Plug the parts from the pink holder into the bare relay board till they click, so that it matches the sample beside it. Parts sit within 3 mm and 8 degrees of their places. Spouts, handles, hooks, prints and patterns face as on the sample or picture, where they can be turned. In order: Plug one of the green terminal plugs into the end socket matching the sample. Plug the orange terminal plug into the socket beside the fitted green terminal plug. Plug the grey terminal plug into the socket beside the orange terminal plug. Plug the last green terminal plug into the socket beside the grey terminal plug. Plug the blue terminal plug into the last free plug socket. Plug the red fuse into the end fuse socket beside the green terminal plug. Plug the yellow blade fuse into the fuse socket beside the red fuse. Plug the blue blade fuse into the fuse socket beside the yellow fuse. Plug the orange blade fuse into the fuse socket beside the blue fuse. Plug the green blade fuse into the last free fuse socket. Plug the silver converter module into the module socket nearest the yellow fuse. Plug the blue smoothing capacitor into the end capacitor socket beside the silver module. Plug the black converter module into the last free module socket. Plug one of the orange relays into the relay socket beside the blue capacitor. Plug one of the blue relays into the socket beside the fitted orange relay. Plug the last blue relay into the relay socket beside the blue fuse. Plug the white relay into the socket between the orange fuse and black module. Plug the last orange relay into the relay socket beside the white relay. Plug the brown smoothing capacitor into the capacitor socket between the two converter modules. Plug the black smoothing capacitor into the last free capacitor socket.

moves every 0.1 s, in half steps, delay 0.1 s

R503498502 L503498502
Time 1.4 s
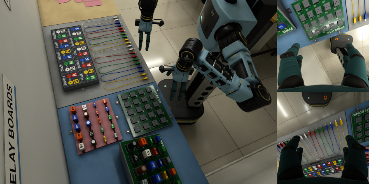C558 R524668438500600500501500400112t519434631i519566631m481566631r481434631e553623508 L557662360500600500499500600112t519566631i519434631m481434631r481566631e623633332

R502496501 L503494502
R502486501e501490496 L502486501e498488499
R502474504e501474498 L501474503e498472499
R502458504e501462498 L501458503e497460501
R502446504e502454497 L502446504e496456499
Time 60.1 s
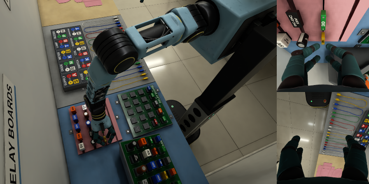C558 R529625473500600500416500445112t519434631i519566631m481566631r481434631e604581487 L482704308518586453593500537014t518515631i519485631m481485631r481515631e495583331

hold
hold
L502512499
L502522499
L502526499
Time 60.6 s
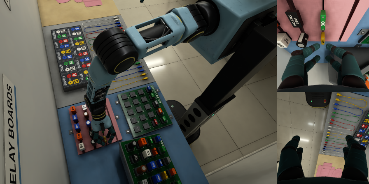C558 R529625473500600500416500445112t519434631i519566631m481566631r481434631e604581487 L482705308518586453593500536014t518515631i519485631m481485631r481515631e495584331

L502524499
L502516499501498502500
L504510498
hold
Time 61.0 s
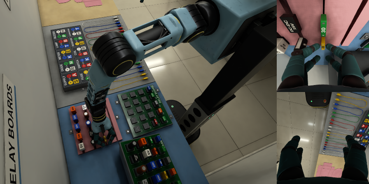C558 R528625473500600500416500445112t519434631i519566631m481566631r481434631e604581487 L482709308518587453593500537014t518515631i519485631m481485631r481515631e494588332

L502500499500500500500t500496500i500505500m500504500r500496500
L503496501
L503494501t500496500r500496500
L503486501t500496499i500507498m500506498r500493498
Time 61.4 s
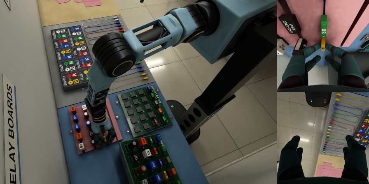C558 R529625473500600500416500445112t519434631i519566631m481566631r481434631e604581487 L482710308518587454593500537008t518512631i519488631m481488631r481513631e494589332

L507478501t500486493i500523488m500522489r500478489
L526470515t500477486i500535475m500533477r500467477
L553466531t500478487i500533477m500528480r500472480
L581470549t500480489i500531479m500526483r500474482
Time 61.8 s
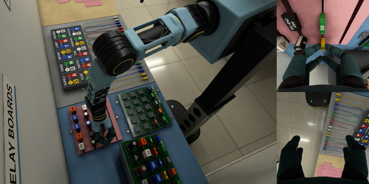C558 R528625473500600500416500445112t519434631i519566631m481566631r481434631e604581487 L483707309518587453593500537003t518509630i519491630m481495628r481505628e494585331

L600474563499500503500i500531480r500475483e512474488
L611482569m500525483
L615486572500500504500t500481490
L617488571499500503500m500525484
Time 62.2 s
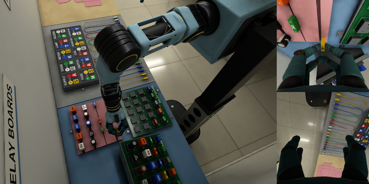C558 R529625473500600500416500445112t519434631i519566631m481566631r481434631e604580487 L498702319517587453593502537002t518509629i519491630m481495628r481505628e496580329

L617490573499500503500t500477487i500535475m500529479r500471479
L616492573499498503500t500469478i500544459m500538464r500462464
L615494572499498503500t500469477i500545457m500539462r500461462
L614498570499500503500t500469477m500539462
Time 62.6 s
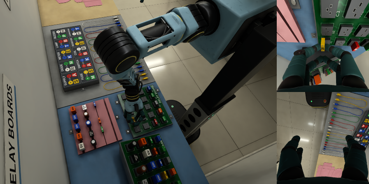C558 R529625473500600500416500445112t519434631i519566631m481566631r481434631e603581487 L518701332515587452593504536002t518509629i519491630m481495628r481505628e495583330

L608504566499500503500
L586516547
L559526524
L531522506
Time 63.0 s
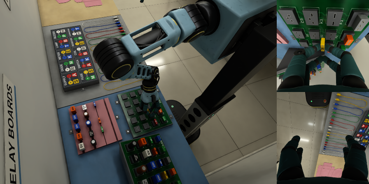C558 R529625473500600500416500445112t519434631i519566631m481566631r481434631e603580487 L537701343513587452593506536001t518508629i519491630m481496628r481505628e493597335

hold
hold
hold
hold
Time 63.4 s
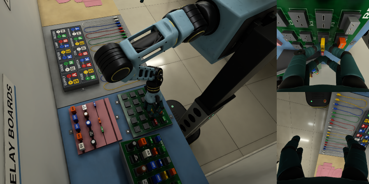C558 R529625473500600500416500445112t519434631i519566631m481566631r481434631e603580487 L540704344513586452593506536001t518508629i519491630m481496628r481505628e493602336

L502500499502504504500
L503502497502506505500
L506506493t500469478i500545456r500460461
L505508491
L503510492
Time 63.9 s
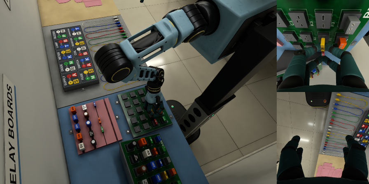C558 R529625473500600500416500445112t519434631i519566631m481566631r481434631e603580487 L540705344511587452594507534001t518508629i519491630m481496628r481505628e493603336

L503510497
L501512497
L499514498
L498518496
